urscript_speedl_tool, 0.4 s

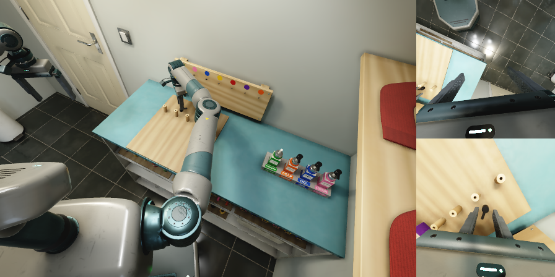R -136 834 818, 0 100 0, -34 0 94, 42. L -636 587 602, 0 100 0, -99 0 -11, 128. Base. Camera 894, 3 82 57, 100 -4 0

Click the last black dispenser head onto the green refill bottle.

speedl(in_tool([-0.002, -0.001, 0.000, 0.00, 0.00, 0.00]), a=5) # right
rq_move(172) # right
speedl(in_tool([0.000, 0.000, 0.000, 0.00, 0.00, 0.00]), a=5) # left
rq_move(0) # left
set_base([0.000, 0.000, 0.000])
